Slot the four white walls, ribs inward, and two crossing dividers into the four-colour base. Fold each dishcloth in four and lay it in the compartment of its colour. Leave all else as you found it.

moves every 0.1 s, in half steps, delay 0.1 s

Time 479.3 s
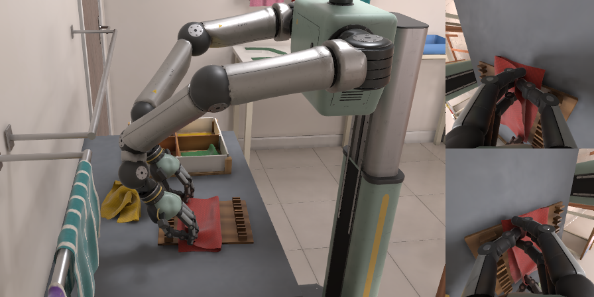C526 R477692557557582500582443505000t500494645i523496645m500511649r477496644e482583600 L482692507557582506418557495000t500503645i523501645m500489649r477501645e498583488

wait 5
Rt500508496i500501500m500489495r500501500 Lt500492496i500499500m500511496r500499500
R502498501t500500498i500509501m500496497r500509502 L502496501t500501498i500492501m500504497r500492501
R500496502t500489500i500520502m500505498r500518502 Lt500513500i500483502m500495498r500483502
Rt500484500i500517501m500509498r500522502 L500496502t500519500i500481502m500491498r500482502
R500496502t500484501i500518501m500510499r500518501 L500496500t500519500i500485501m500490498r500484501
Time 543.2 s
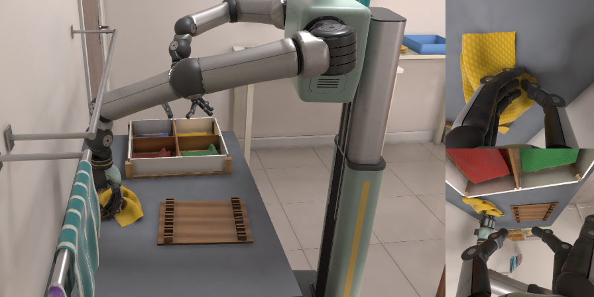C526 R469650612504575434600500507040t500470645i523603629m500528646r477603629e513582718 L420696541502600501414503449001t500511645i523498647m500493647r477498647e484590524

Lt500490496i500505498m500507498r500504498
Lt500490496m500507498
hold
hold
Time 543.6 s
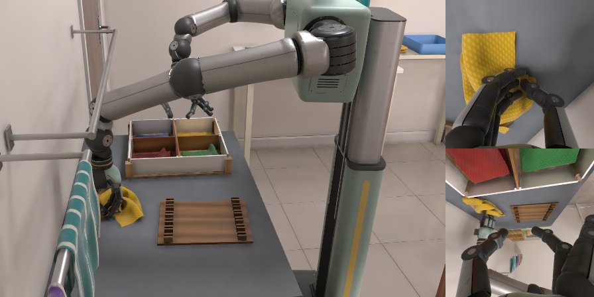C526 R469650612504575434600500507040t500470645i523603629m500528646r477603629e513582718 L420696541502600501414503449000t500509645i523501645m500492647r477501645e484590524

hold
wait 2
L505498497
L507496496499500502500
L507492496497500505500
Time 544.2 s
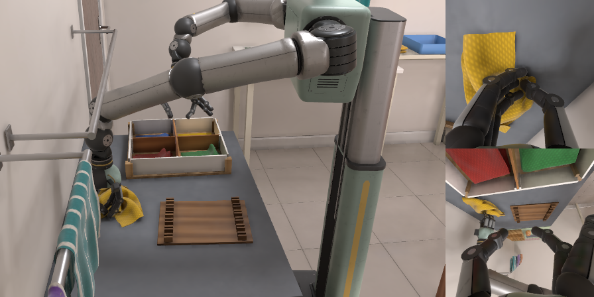C526 R469650612504575434600500507040t500470645i523603629m500528646r477603629e513582718 L420695541502600501414502449000t500509645i523503645m500492647r477502645e484590524

L508484498497500507500
L508476498496500507500
L510472498494500510500
L514472497492500510500
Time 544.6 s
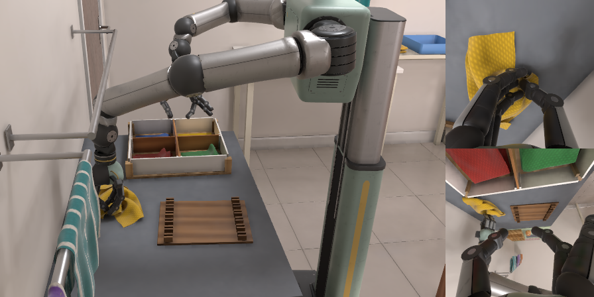C526 R469650612504575434600500507040t500470645i523603629m500528646r477603629e513582718 L421692541497600498414496449000t500508644i523503645m500491648r477502645e484586517

L516474496492502510500
L518476498492502510500
L518476498492502510500
L518476500490502511500
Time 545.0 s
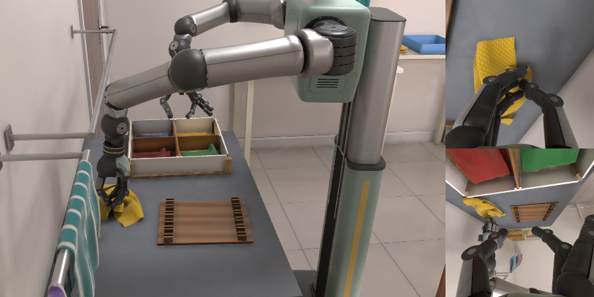C526 R469650612504575434600500507040t500470645i523603629m500528646r477603629e513582718 L424687540490599492414487450000t500508644i523503645m500491648r477502645e485580510

L518476498490502511500
L516480498492502508500
L514484497493500506500
L510486498495500505500
